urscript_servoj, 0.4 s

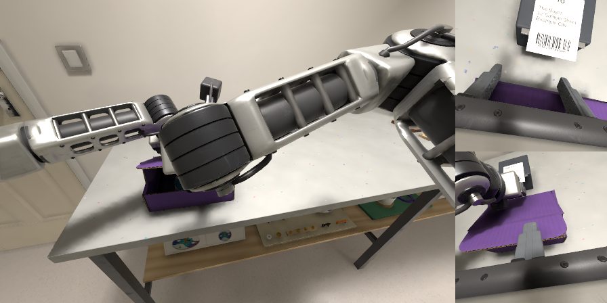R joints 108 19 -93 129 -124 100 108, 415 -24 177, 79 0 -61, 0 -100 0, 0. L joints 89 18 -90 82 -121 75 66, 598 44 69, 55 -1 -84, -3 -100 0, 90. Torso joints 349. Base. Head -11 36. Camera 126 -18 388, 80 -16 -58, -20 -98 0
servoj([1.8855, 0.3322, -1.6169, 2.2554, -2.1606, 1.7378, 1.8869]) # right
rq_move(255) # right
servoj([1.5531, 0.3196, -1.5751, 1.4332, -2.1138, 1.3024, 1.1568]) # left
rq_move(46) # left
set_torso([0.349])
set_base([0.000, 0.000, 0.0000])
set_head([-0.2006, 0.6198])

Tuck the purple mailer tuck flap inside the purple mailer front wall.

servoj([1.9830, 0.2124, -1.6423, 2.2385, -2.0548, 1.7499, 2.0192]) # right
servoj([1.5280, 0.3062, -1.5864, 1.3929, -2.1289, 1.2676, 1.1455]) # left
set_head([-0.1993, 0.6199])
